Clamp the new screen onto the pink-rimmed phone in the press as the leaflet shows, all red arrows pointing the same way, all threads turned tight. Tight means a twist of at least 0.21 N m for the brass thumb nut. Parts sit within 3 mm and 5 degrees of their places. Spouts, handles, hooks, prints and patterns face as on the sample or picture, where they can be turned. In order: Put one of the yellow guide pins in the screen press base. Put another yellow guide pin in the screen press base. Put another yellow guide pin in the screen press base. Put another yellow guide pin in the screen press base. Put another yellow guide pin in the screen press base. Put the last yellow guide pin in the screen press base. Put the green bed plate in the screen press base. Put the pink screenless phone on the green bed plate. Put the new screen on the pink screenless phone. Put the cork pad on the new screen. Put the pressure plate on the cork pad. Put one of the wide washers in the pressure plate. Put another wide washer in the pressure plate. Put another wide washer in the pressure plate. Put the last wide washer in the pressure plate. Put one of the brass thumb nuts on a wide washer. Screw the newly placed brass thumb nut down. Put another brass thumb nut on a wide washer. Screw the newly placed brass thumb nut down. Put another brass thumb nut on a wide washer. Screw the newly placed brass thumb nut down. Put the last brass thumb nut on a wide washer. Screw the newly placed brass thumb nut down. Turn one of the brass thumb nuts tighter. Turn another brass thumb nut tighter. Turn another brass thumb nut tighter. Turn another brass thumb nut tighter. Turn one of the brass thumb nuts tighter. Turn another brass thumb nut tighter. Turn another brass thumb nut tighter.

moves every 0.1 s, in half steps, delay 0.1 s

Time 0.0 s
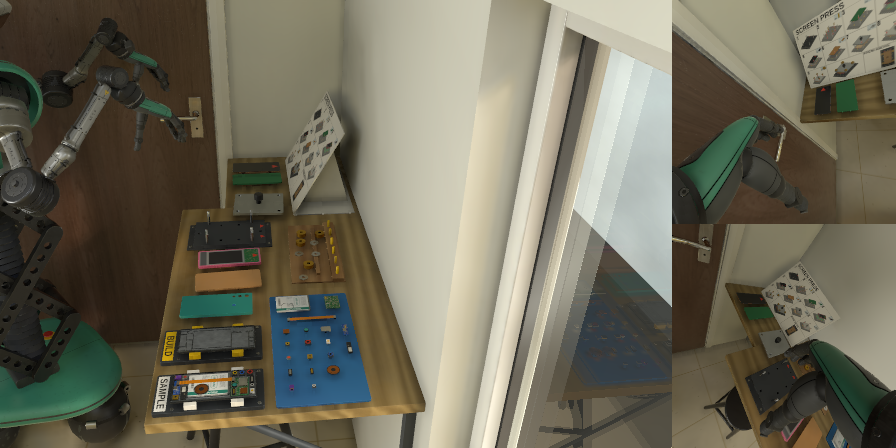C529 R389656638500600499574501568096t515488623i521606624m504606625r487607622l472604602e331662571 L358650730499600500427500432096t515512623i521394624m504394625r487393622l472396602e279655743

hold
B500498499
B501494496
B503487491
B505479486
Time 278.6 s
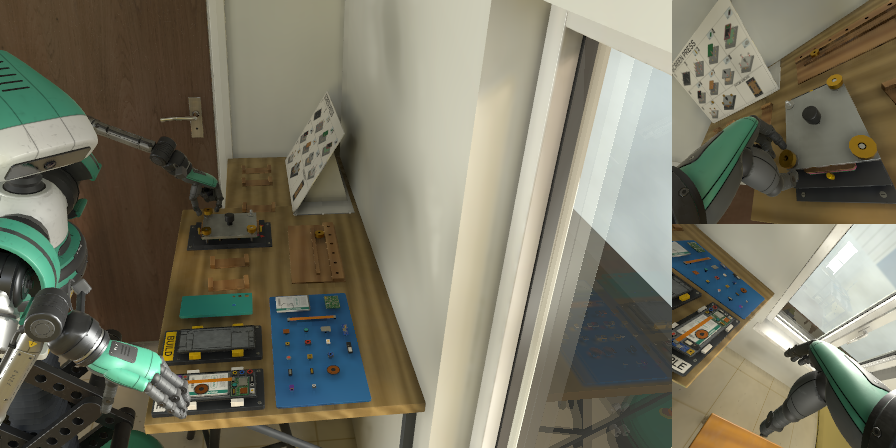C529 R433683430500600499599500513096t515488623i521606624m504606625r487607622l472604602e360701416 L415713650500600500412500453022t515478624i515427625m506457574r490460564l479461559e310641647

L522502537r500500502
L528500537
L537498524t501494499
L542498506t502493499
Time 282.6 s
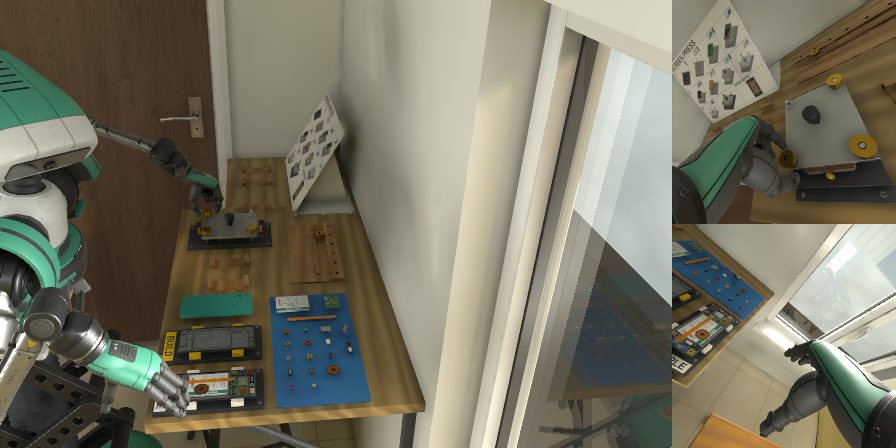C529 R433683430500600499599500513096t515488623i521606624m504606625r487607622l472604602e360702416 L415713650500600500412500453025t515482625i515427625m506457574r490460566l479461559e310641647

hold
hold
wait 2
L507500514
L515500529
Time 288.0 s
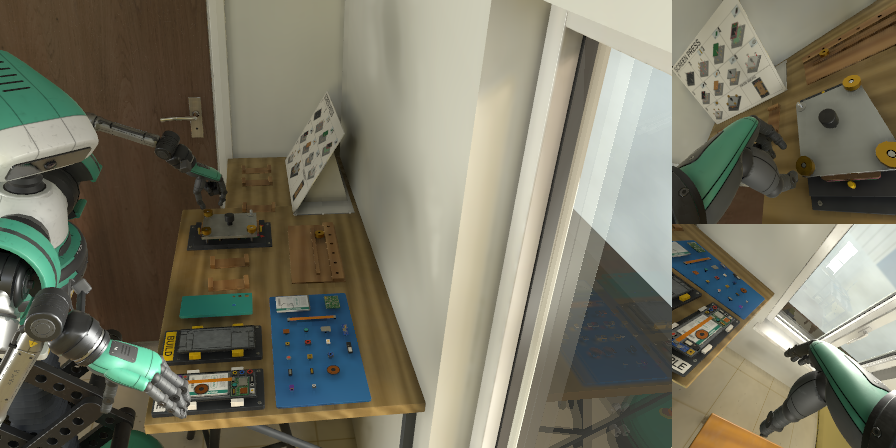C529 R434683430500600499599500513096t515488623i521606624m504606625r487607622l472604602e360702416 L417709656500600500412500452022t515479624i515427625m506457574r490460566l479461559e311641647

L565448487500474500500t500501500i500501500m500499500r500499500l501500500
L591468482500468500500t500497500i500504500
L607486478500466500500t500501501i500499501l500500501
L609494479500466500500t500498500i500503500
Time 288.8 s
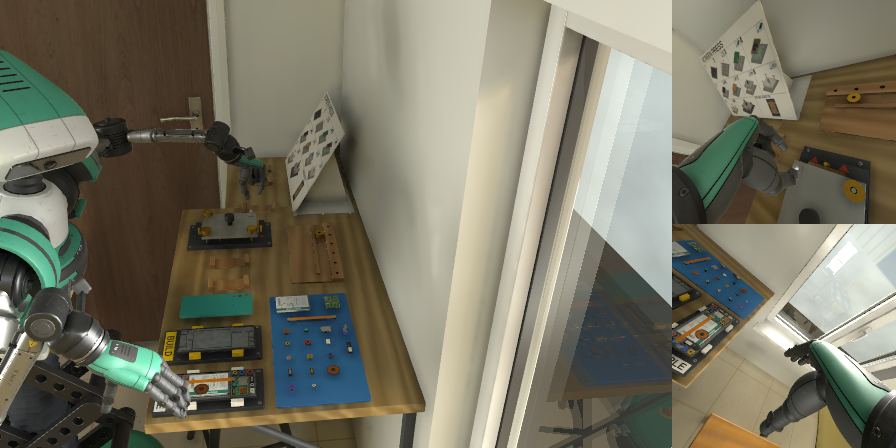C529 R433683430500600499599500513096t515488623i521606624m504606625r487607622l472604602e360702416 L451698649500600499440499420018t515476624i516431625m506456574r490459566l478461559e355662656

L609502477502464500500
L609502479500464498500
L609506479502466498500
L605514478502466500500
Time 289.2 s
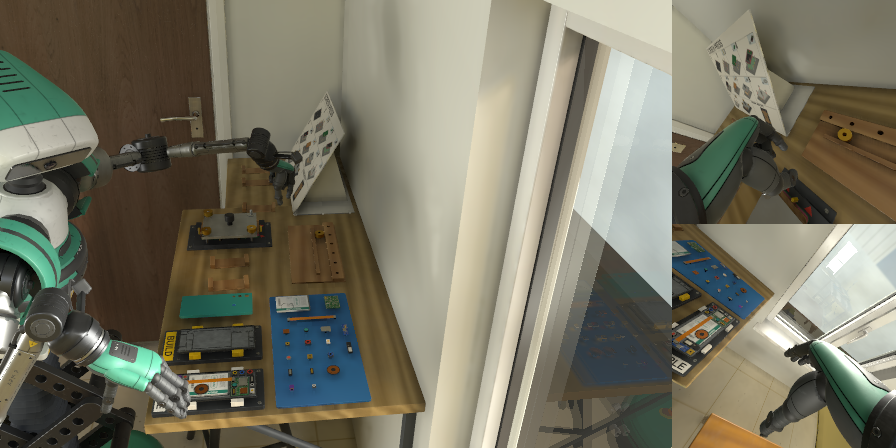C529 R434683430500600499599500513096t515488623i521606624m504606625r487607622l472604602e360702416 L474698643500600499462499407019t515477624i516430625m506456575r490459566l478461559e383668644

L595534480502468500500
L581552485502470498500
L550568494502480498500
L520570501
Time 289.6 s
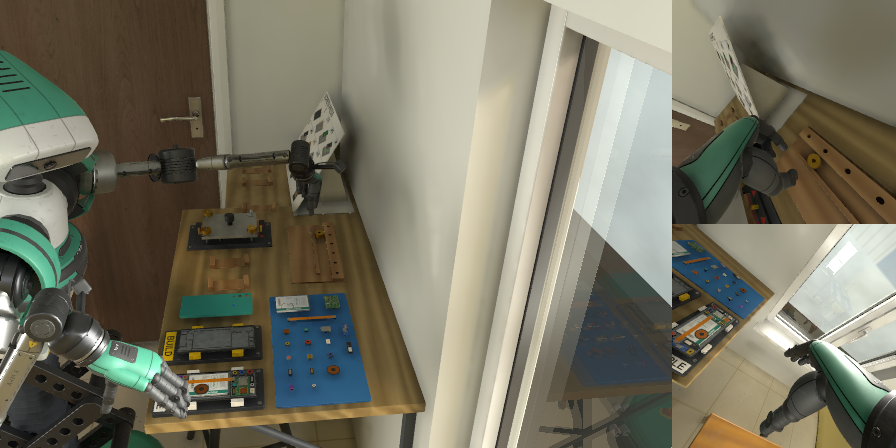C529 R434683430500600499599500513096t515488623i521606624m504606625r487607622l472604602e360702416 L493704639499600499485499401019t515477624i516430625m506456575r490459566l478461559e404667623

L502560506
L500540504e496512504
L500520502e498502504
hold
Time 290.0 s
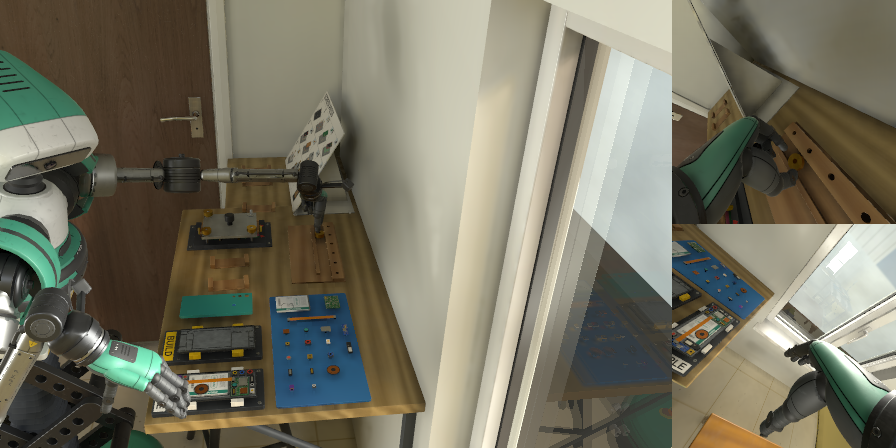C529 R433683430500600499599500513096t515488623i521606624m504606625r487607622l472604602e360702416 L496716638500600500488500401019t515477624i516430625m506456575r490459566l478461559e407670618

hold
hold
hold
hold
hold
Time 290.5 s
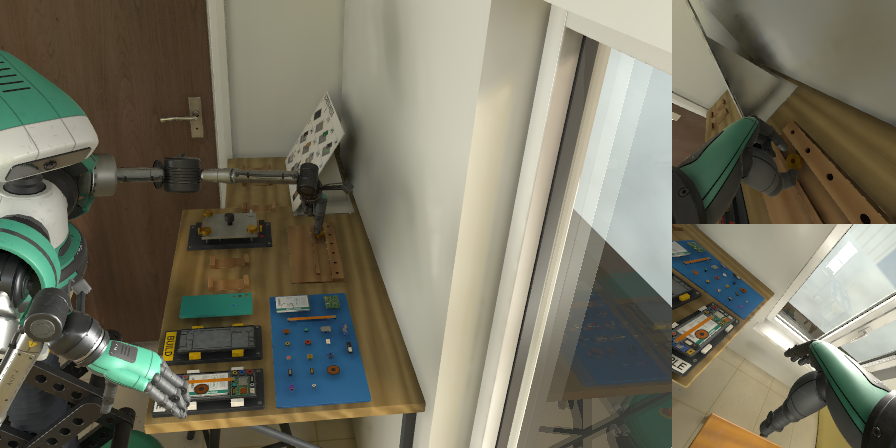C529 R433683430500600499599500513096t515488623i521606624m504606625r487607622l472604602e360702416 L496717639500600500488500401019t515477624i516430625m506456575r490459566l478461559e406670618

L500512502
L500524502
L500528502
L500520500
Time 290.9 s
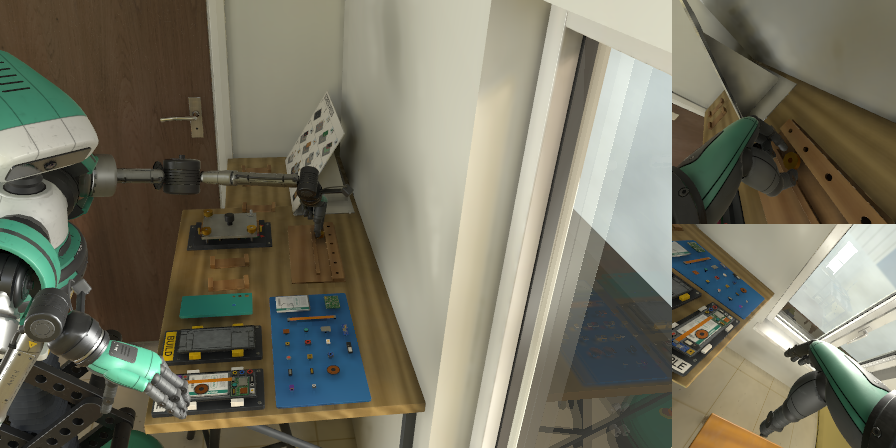C529 R433683430500600499599500513096t515488623i521606624m504606625r487607622l472604602e360702416 L496720639500600500488500401019t515477624i516430625m506456575r490459566l478461559e406671618

hold
hold
L500500500
Lt500496500i500505500
hold
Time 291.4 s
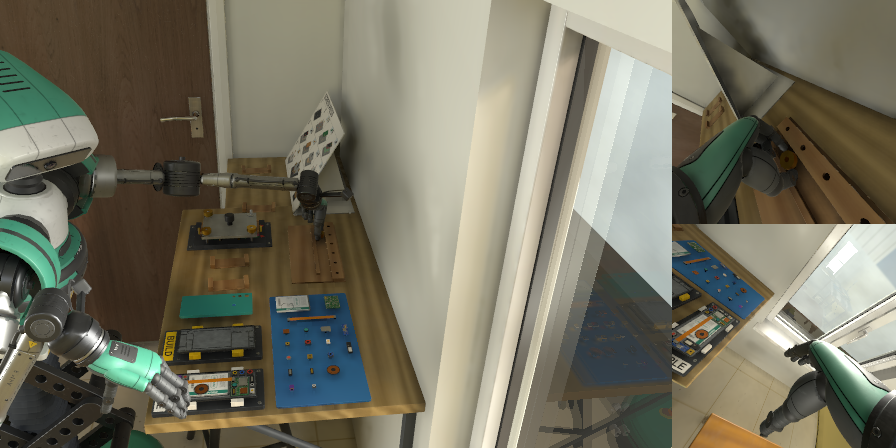C529 R433683430500600499599500513096t515488623i521606624m504606625r487607622l472604602e360702416 L496722639500600500488500401019t515477624i516430625m506456575r490459566l478461559e406672618

Lt500496500
Lt500496500i500505500
Lt500499500i500503499
Lt500495499i500507498m500500498r500500499l501500499
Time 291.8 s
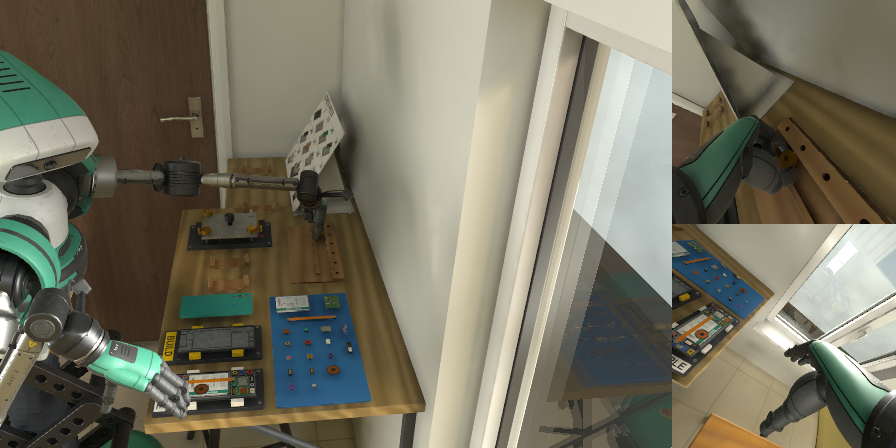C529 R433683430500600499599500513096t515488623i521606624m504606625r487607622l472604602e360702416 L496722639500600500488500401014t515474624i516434626m506456575r490459566l478461559e406672618

Lt501490498i501510497m500500497r500500497l501500497
Lt501489497i501510497m500500497
Lt501488497i501511497m500500497r500500497
Lm500500497r500500497l501500498
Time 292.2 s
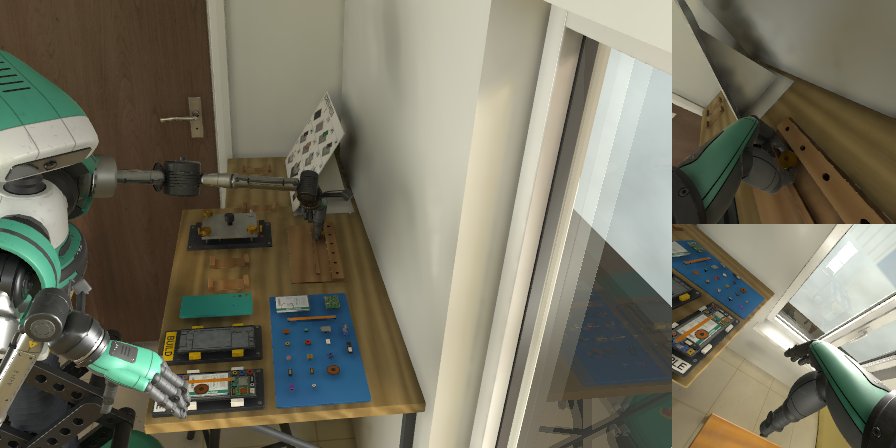C529 R434683430500600499599500513096t515488623i521606624m504606625r487607622l472604602e360702416 L496722639500600500488500401012t515473624i515436625m506456572r490459563l479461557e406672618

Li502511497m500500497l501499498
Lm500500497r500500497l501499498
Lm500500497r500500497l500500498
L500490500
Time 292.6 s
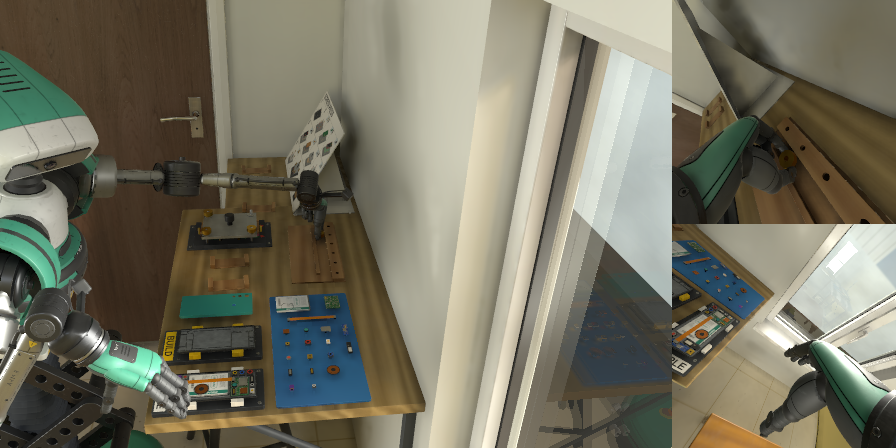C529 R434683430500600499599500513096t515488623i521606624m504606625r487607622l472604602e360702416 L496722639500600500488500401012t515472624i515436625m506456569r490459560l479460555e406672618

L500472500m500500497r500499497l500500498
L500450500
L498430500
L486416503m500499498r499499499l500499499
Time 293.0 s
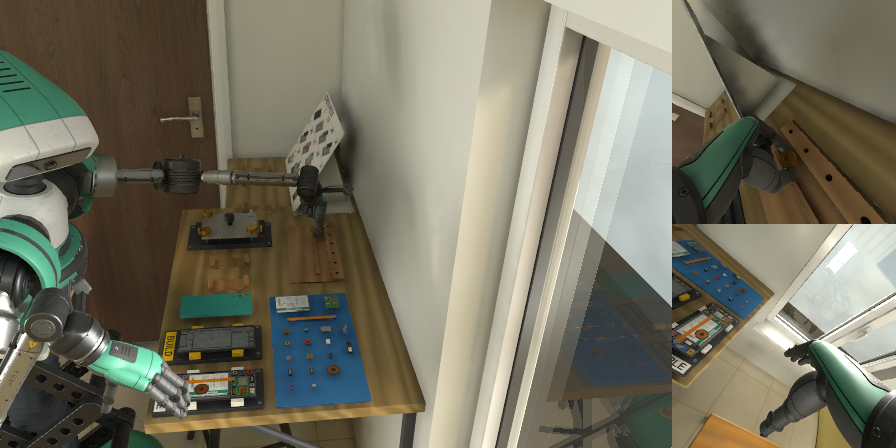C529 R434683430500600499599500513096t515488623i521606624m504606625r487607622l472604602e360702416 L496717639500600500488500401012t515472624i516436625m506456565r490459557l479460552e406670618

L466414511
L439428519
L417452527e435500581
L403474530r500499499l500499499e420504585
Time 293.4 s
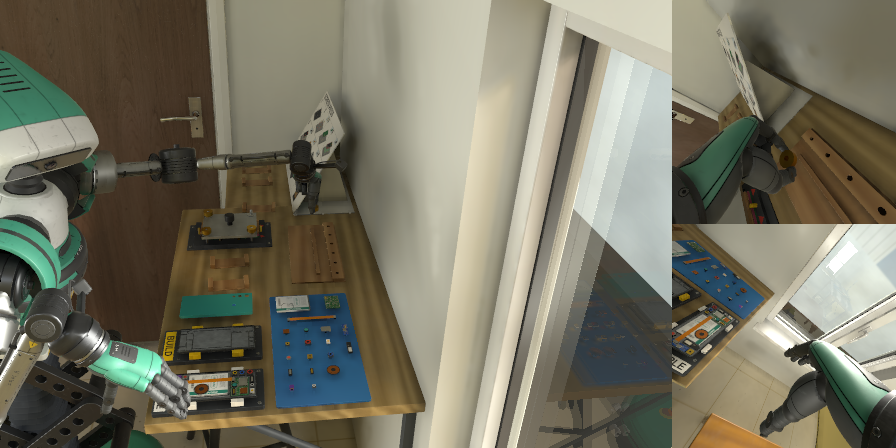C529 R434683430500600499599500513096t515488623i521606624m504606625r487607622l472604602e360702416 L490701641500600500488500401012t515472624i516436625m506455563r490458556l479459551e402667627

L397488530
L397498530500500502500
L397500530
L399506530
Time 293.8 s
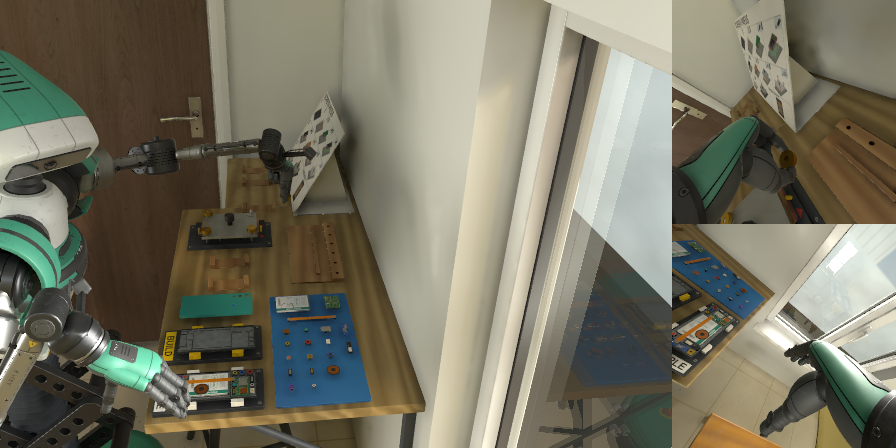C529 R433683430500600499599500513096t515488623i521606624m504606625r487607622l472604602e360702416 L469697647501600500488501401012t515472624i516436625m506455563r490457556l478458551e384668643

L399512530
L415524524
L441540518
L470546509
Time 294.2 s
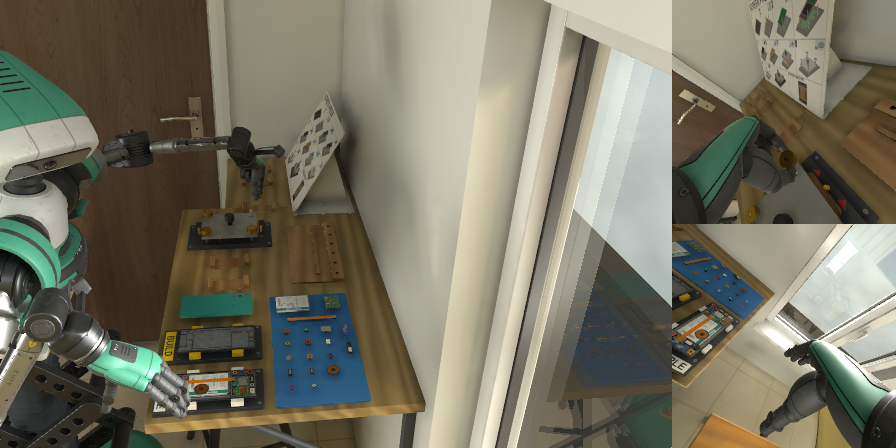C529 R433683430500600499599500513096t515488623i521606624m504606625r487607622l472604602e360702416 L449700653501600500488500401012t515472624i516436625m506455563r490457556l478458551e365667653

L488540503
L498524502
L500510500
hold
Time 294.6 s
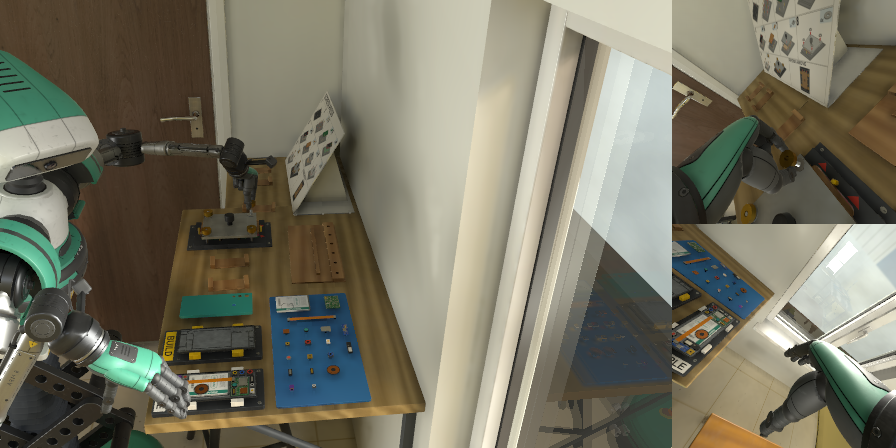C529 R434683430500600499599500513096t515488623i521606624m504606625r487607622l472604602e360702416 L445708654500600500488500401012t515472624i516436625m506455563r490457556l478458551e360667654

hold
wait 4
L500502498t503489497i501510497
L502506494
L502506496
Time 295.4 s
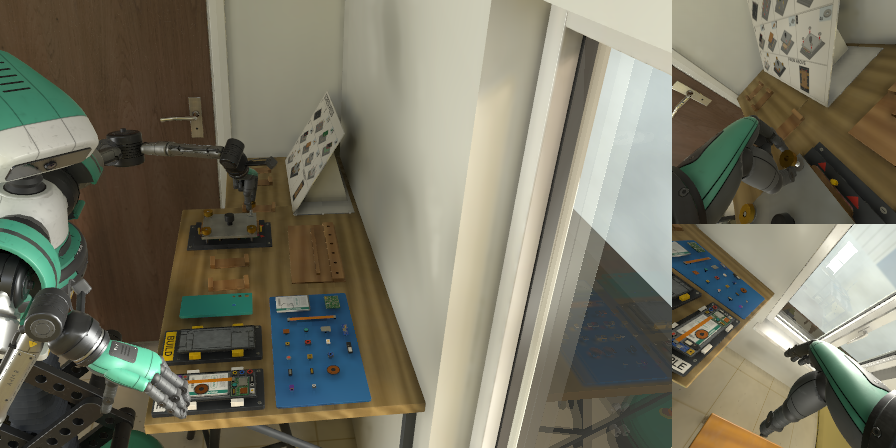C529 R433683430500600499599500513096t515488623i521606624m504606625r487607622l472604602e360702416 L445708654500600500488500401012t515472624i516436625m506455563r490457556l478458551e360667654

L500506498
L498508500
L498510500t500489497
hold
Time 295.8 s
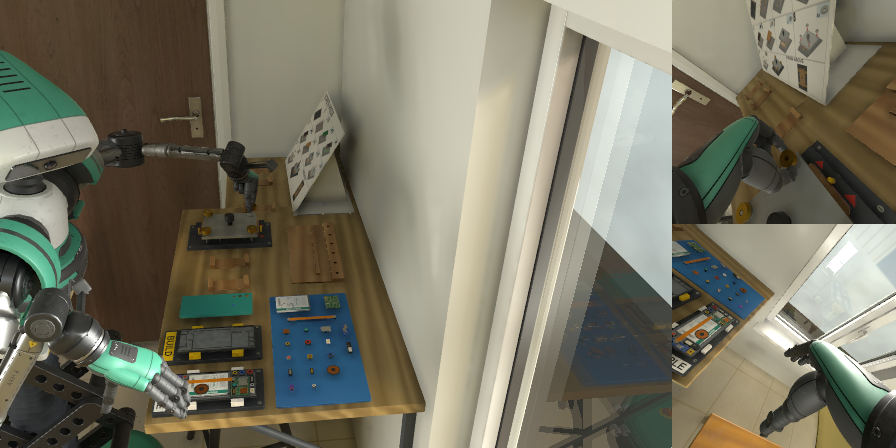C529 R434683430500600499599500513096t515488623i521606624m504606625r487607622l472604602e360702416 L446710654500600500488500401012t516472624i515436625m506455563r490457556l478458551e360668654

hold
hold
hold
hold
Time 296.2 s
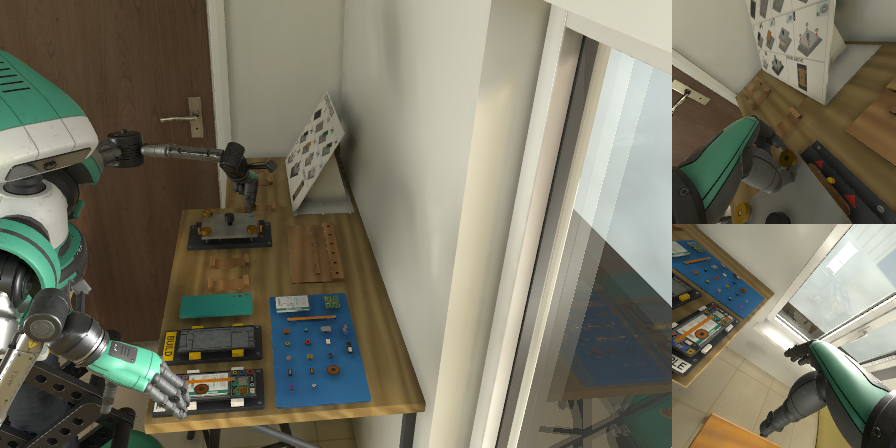C529 R433683430500600499599500513096t515488623i521606624m504606625r487607622l472604602e360702416 L446710654500600500488500401012t516472624i515436625m506455563r490457556l478458551e360668654

L498498500
L500492502
L500490502
L500490500e498490502
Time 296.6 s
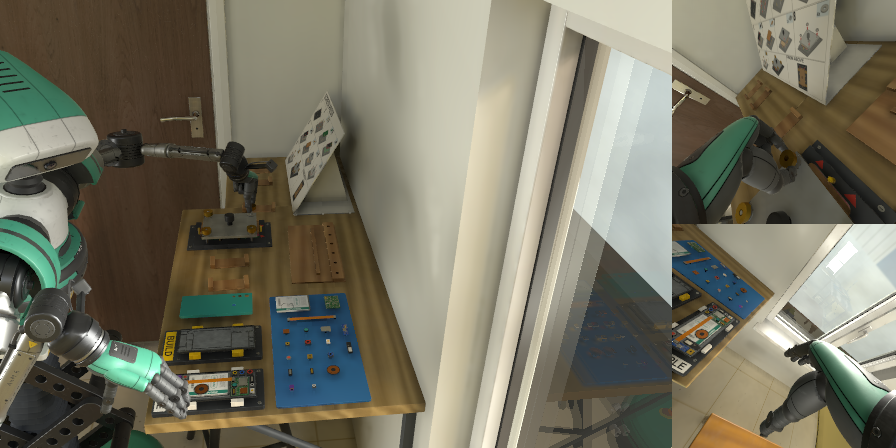C529 R433683430500600499599500513096t515488623i521606624m504606625r487607622l472604602e360702416 L445710654500600500488500401012t516472624i515436625m506455563r490457556l478458551e360668654

hold
hold
hold
hold
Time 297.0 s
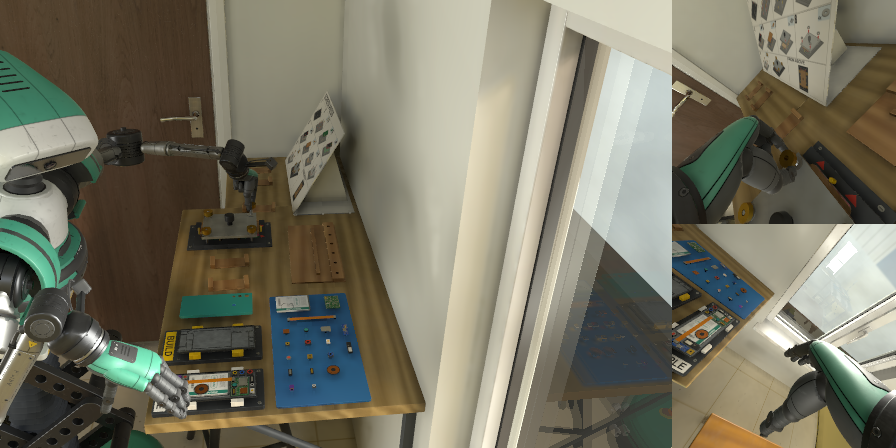C529 R433683430500600499599500513096t515488623i521606624m504606625r487607622l472604602e360702416 L445709654500600500488500401012t515472624i515436625m506455563r490457556l478458551e360667654

L500498500
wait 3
L500500498t500490497
L500502498
L500504498
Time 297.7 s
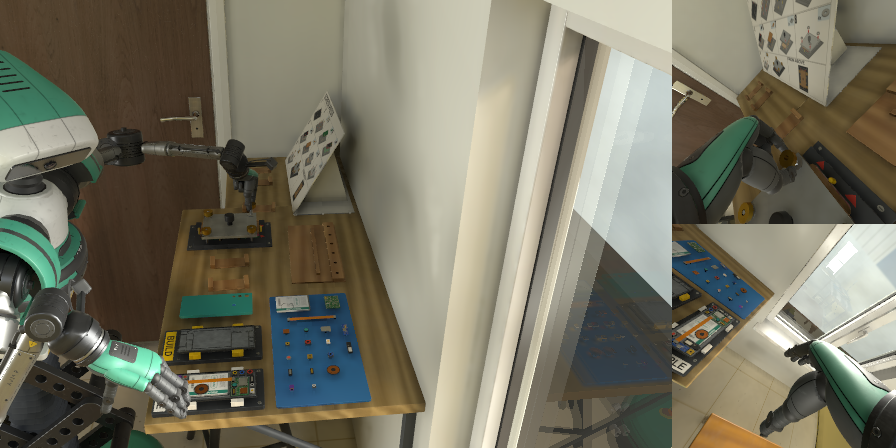C529 R433683430500600499599500513096t515488623i521606624m504606625r487607622l472604602e360702416 L446709654500600500488500401012t515472624i515436625m506455563r490457556l478458551e360667654

L498506500
L498508502
L498508502
L500506500
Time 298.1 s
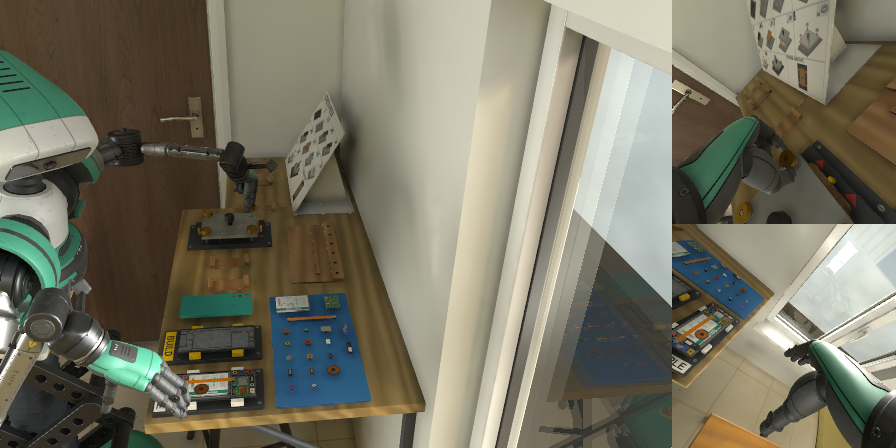C529 R433683430500600499599500513096t515488623i521606624m504606625r487607622l472604602e360702416 L445710654500600500488500401012t514472624i515436625m506455563r490457556l478458551e360667654

hold
hold
L500498500
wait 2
L500500500
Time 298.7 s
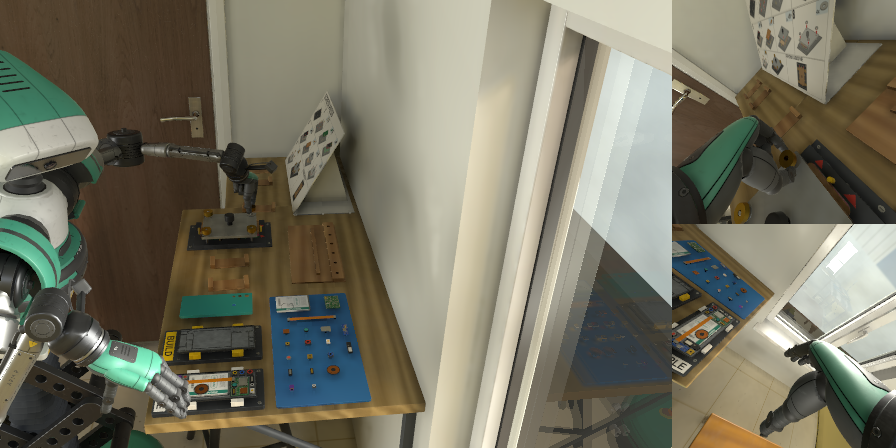C529 R433683430500600499599500513096t515488623i521606624m504606625r487607622l472604602e360702416 L445711654500600500488500401012t514472624i515436625m506455563r490457556l478458551e360667654

L500504500
L500506500
L500506500
L500504500
L498504500
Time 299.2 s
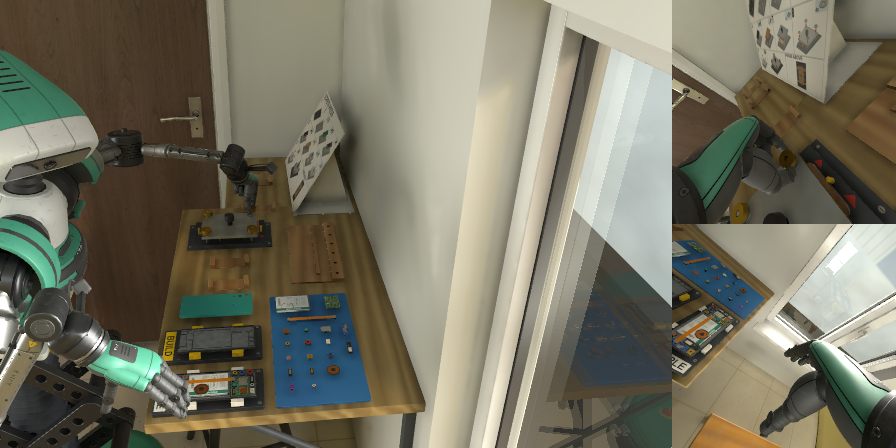C529 R433683430500600499599500513096t515488623i521606624m504606625r487607622l472604602e360702416 L445712654500600500488500401012t514472624i515436625m506455563r490457556l478458551e360667654

hold
L500498498t501492498i501508498
Lt500497500i500503500
Lt500501500i500499500
Lt500501500i500499500
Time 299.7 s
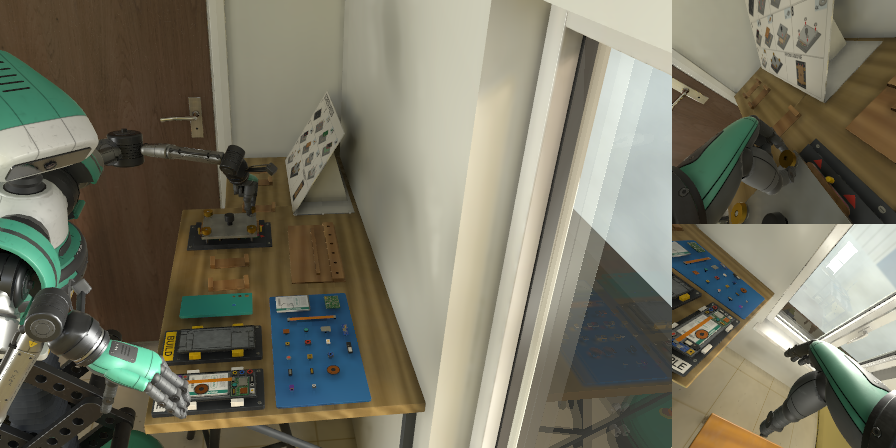C529 R434683430500600499599500513096t515488623i521606624m504606625r487607622l472604602e360702416 L445712654500600500488500401013t514473624i515434625m506455563r490457556l478458551e360668654

Lt500502500i500499500
Lt500503500i500498500
Lt500504500i500497500
Lt500502500
Lt501502500i500497500m500501504r500502502l500501501
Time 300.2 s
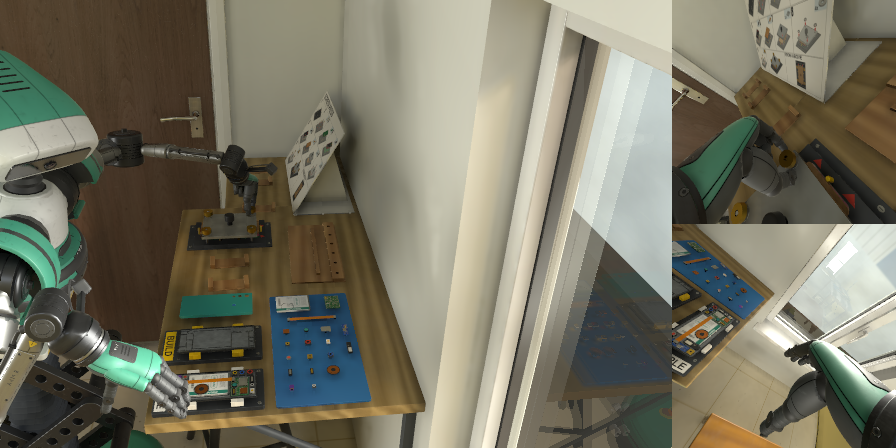C529 R433683430500600499599500513096t515488623i521606624m504606625r487607622l472604602e360702416 L445712654500600500488500401018t514476624i515431625m506455563r490457556l478458551e360668654

Lm500502507r500502506l501502505
Li500498500m500502508r500501505l500502504
Lt500501501m500500506r500501503l501501506
Lt500501501m500500504r500500505
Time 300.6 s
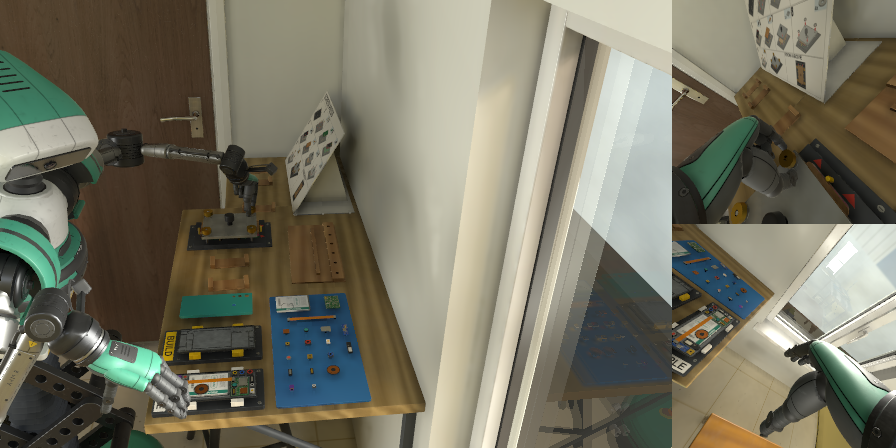C529 R433683430500600499599500513096t515488623i521606624m504606625r487607622l472604602e360702416 L445712654500600500488500401020t515477624i515428625m506457570r490459561l478460555e360668654

Ll501501504
L498500504m500500502r500500504l500500502
L493500516
L487502527
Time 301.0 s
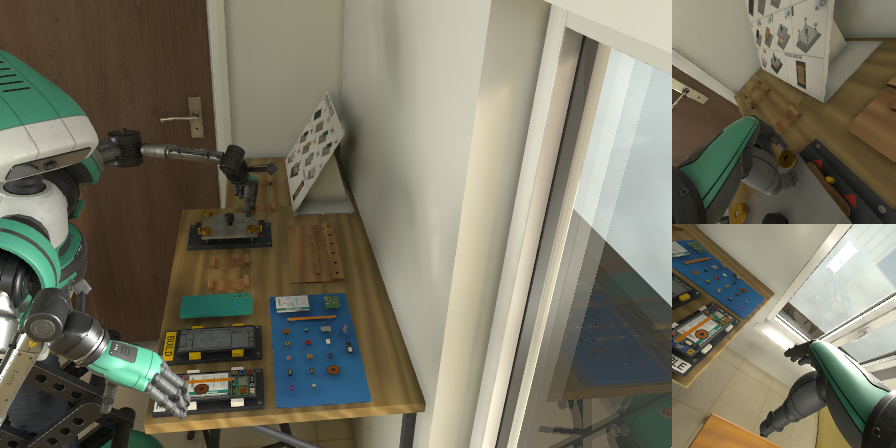C529 R434683430500600499599500513096t515488623i521606624m504606625r487607622l472604602e360702416 L445712654500600500488500401021t514478625i515428625m506457574r490460565l479461559e360667654

L482500537
L486500543
L500498546t501495499
L516500541t503492499
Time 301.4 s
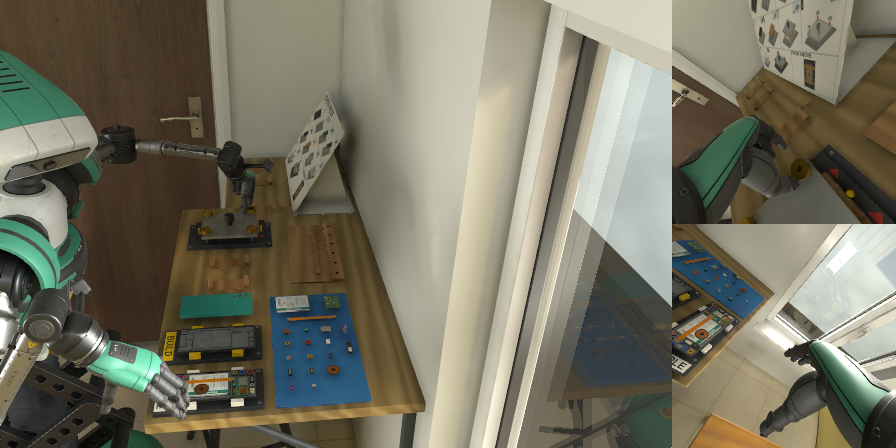C529 R433683430500600499599500513096t515488623i521606624m504606625r487607622l472604602e360702416 L442713661500600500488500401027t512484625i515428625m506457574r490460566l478461559e355666655

L533500521t505492499
L540500500t505494499
L533498475
L520500461t503501500
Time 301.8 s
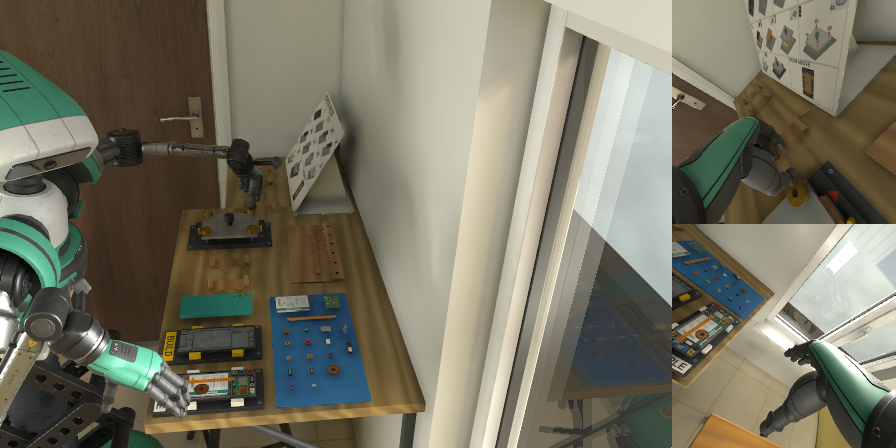C529 R434683430500600499599500513096t515488623i521606624m504606625r487607622l472604602e360702416 L448713665500600499488499401017t516474623i515428625m506457574r490460566l478461559e359667654

L500500458t501504501
L484500461t500508502
L467502477t496510502
L460502496t494510502
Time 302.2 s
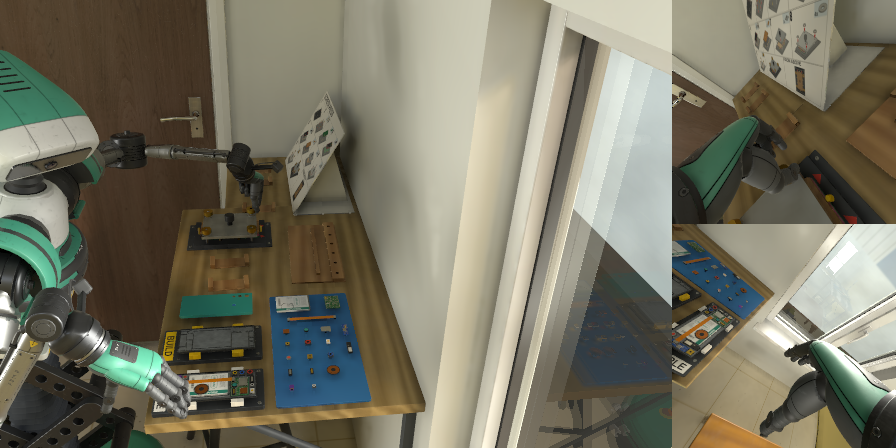C529 R434683430500600499599501513096t515488623i521606624m504606625r487607622l472604602e360702416 L448713657500600500488500401016t522473624i515428625m506457574r490460566l478461559e362669653

L463500522t491507501
L474500541t490501500
L496500548t491495499
L516500543t496491499
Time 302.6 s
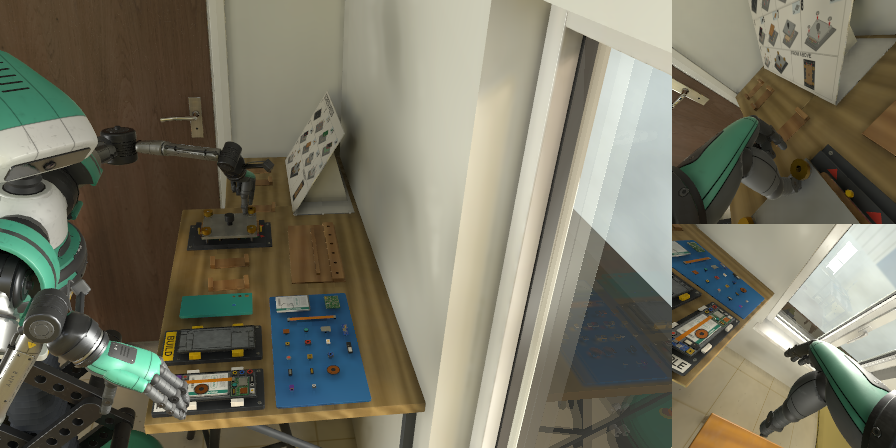C529 R433683430500600499599500513096t515488623i521606624m504606625r487607622l472604602e360702416 L442713661500600500488500401031t513488625i515428625m506457574r490460566l478461559e355666655

L531500521t500490499
L538500498t502493499
L531500475t504496500
L520500461t505500500e524506493
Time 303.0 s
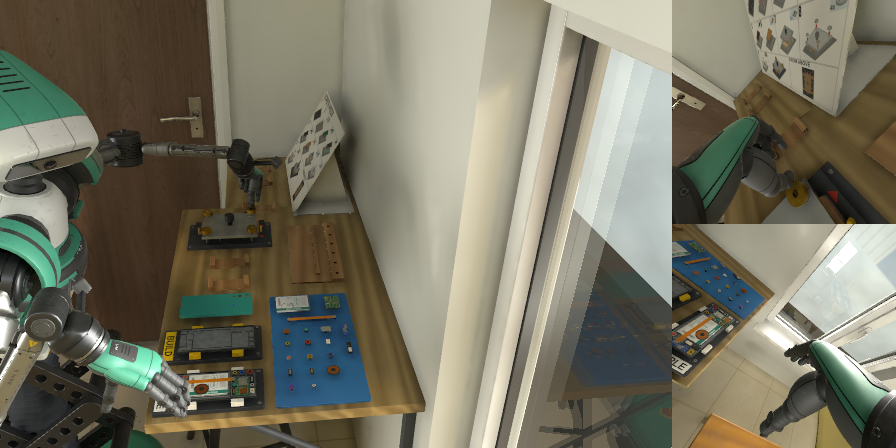C529 R434683430500600499599500513096t515488623i521606624m504606625r487607622l472604602e360702416 L448713665500600499488499401017t509475623i515428625m506457574r490460566l478461559e359668654

L500500454t506504501
L484502457t504510502
L467504475t500514503
L458504496t495517503
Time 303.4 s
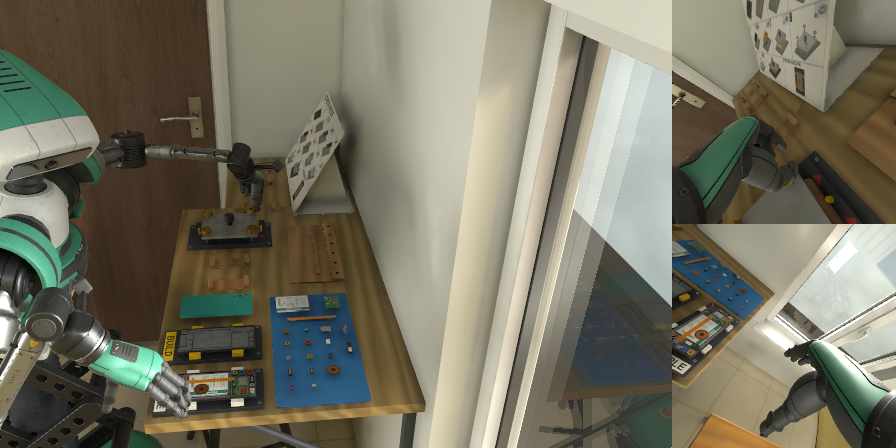C529 R434683430500600499599501513096t515488623i521606624m504606625r487607622l472604602e360702416 L449713657500600500488500401012t522469622i515428625m506457574r490460566l478461559e362668653

L461502520t491513502
L470500539t490506500
L492500546t490497499
L514500543t494491499
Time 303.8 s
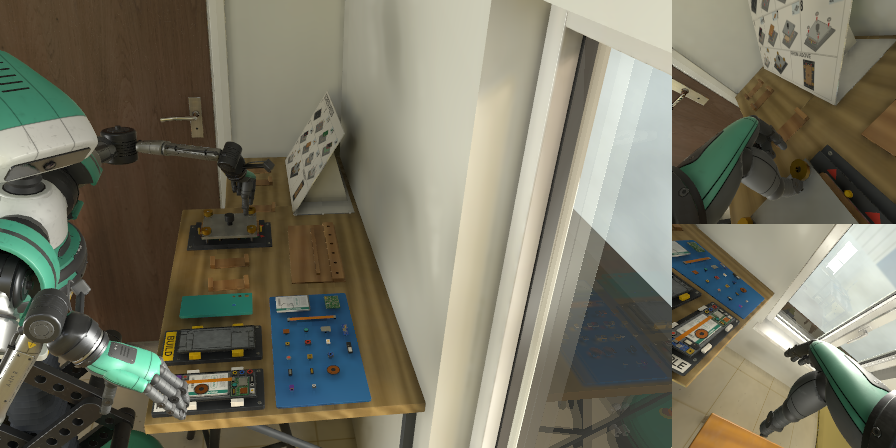C529 R433683430500600499599500513096t515488623i521606624m504606625r487607622l472604602e360702416 L442713661500600500488500401034t515492625i515428625m506457574r490460566l478461559e356666655

L531500523t498488499
L538500500t503488500
L533500477t506491500
L522502461t508496501
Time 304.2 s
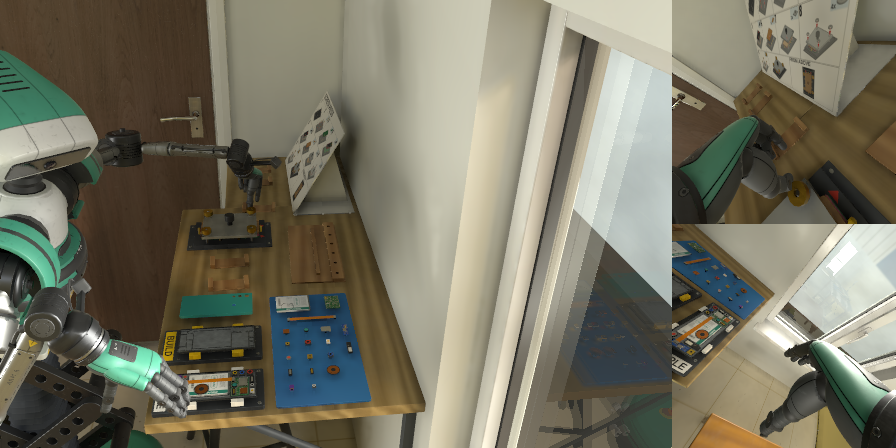C529 R433683430500600499599500513096t515488623i521606624m504606625r487607622l472604602e360702416 L448713665500600500488499401019t507476623i515428625m506457574r490460566l478461559e359667654

L502502454t508502501
L486504453t507509502
L474502459t502514503
L471502467t496517503
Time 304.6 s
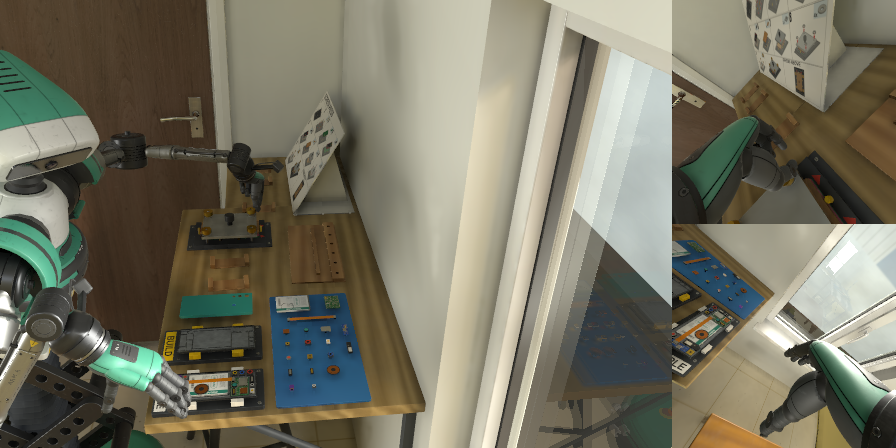C529 R434683430500600499599501513096t515488623i521606624m504606625r487607622l472604602e360702416 L449713657500600500488500401011t522468623i515428625m506457574r490460566l478461559e362669653

L479500483t494513501
Lt496504500
L498500500500500500500t498498500
Lt499496500
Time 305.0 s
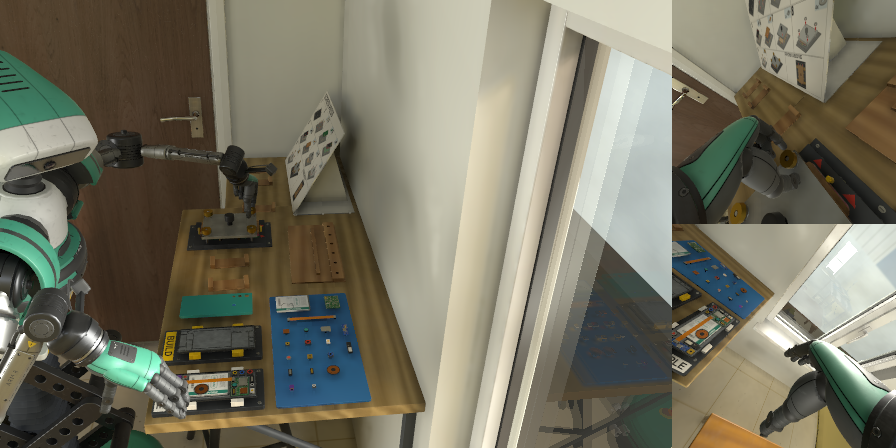C529 R433683430500600499599500513096t515488623i521606624m504606625r487607622l472604602e360702416 L445713654500600500488500401025t516483625i515428625m506457574r490460566l478461559e360668654

hold
hold
hold
L493502514
L487502529
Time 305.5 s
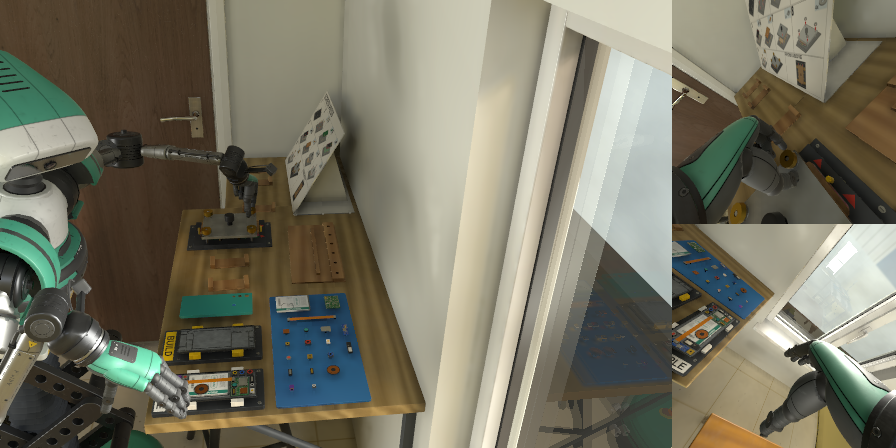C529 R433683430500600499599500513096t515488623i521606624m504606625r487607622l472604602e360702416 L445713654500600500488500401022t515479625i515428625m506457574r490460566l478461559e360668654

L482500539
L486498543
L500500546t500493499
L518500541t502491499
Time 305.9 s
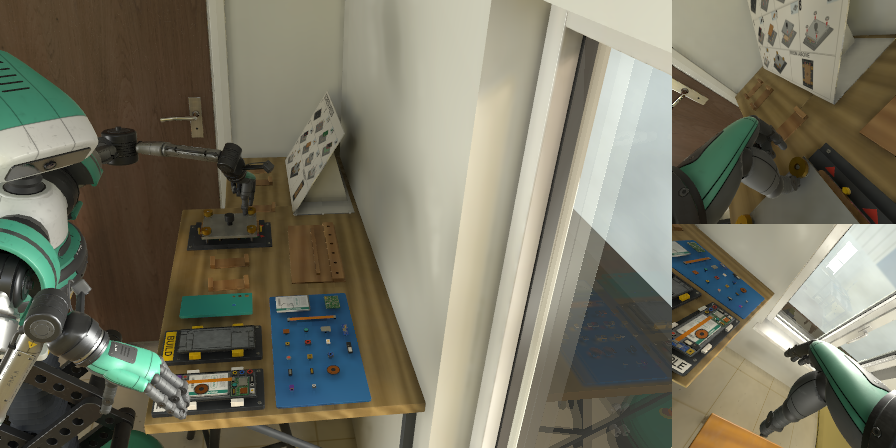C529 R433683430500600499599500513096t515488623i521606624m504606625r487607622l472604602e360702416 L442713660500600500488500401028t513486625i515428625m506457574r490460566l478461559e355666655

L533500521t504490499
L540500500t505493499e536510492
L531500477t503498500
L520498461
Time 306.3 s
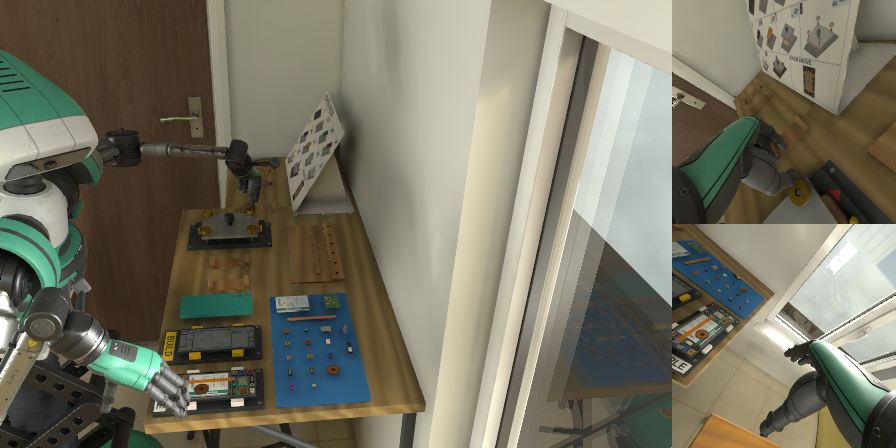C529 R434683430500600499599500513096t515488623i521606624m504606625r487607622l472604602e360702416 L448713665500600500488500401017t515474624i515428625m506457574r490460566l478461559e359668654

L500500458t500504501
L482500461t498508501
L467502479t496510501
L460502498t493510501
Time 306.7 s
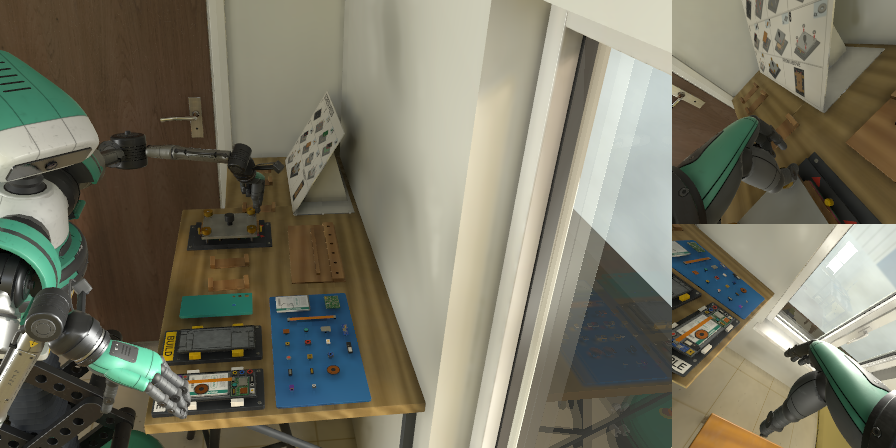C529 R434683430500600499599501513096t515488623i521606624m504606625r487607622l472604602e360702416 L449713658501600500488500401015t520472624i515428625m506457574r490460566l478461559e362669653

L461500524t491507500
L472498541t491501500
L494500546t493495499
L516500541t497492500
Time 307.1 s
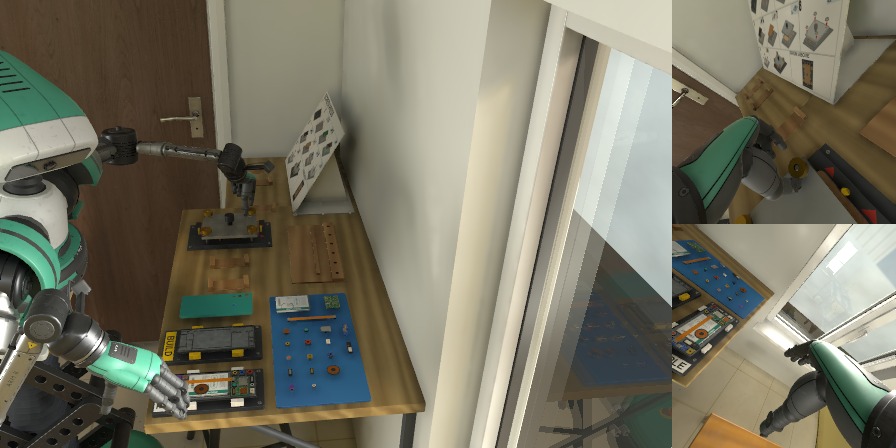C529 R433683430500600499599500513096t515488623i521606624m504606625r487607622l472604602e360702416 L443713660500600500488500401031t513488625i515428625m506457574r490460566l478461559e355666655

L533500519t500492500
L538500498t503494500
L529500475t505497500
L520500461t507501500
